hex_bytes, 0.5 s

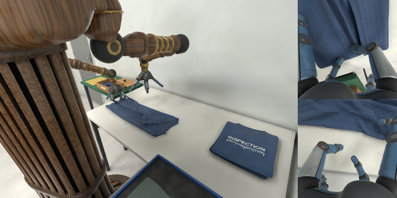R -63 544 1211, 0 100 0, -18 0 98, 43, tips 0 -31 179, 146 0 158, 0 31 179, -145 0 159. L -358 671 1279, 3 100 -2, -44 0 -90, 41, tips 0 30 178, 142 0 161, 0 -30 178, -140 0 163. Base. Camera 694, -4 47 88, 100 8 0

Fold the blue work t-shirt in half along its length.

800800800800800800C8480080080080080080080080080080080080080480E6F38028007ACBEC80084B8158138007EC8007E17FD800800800800800800
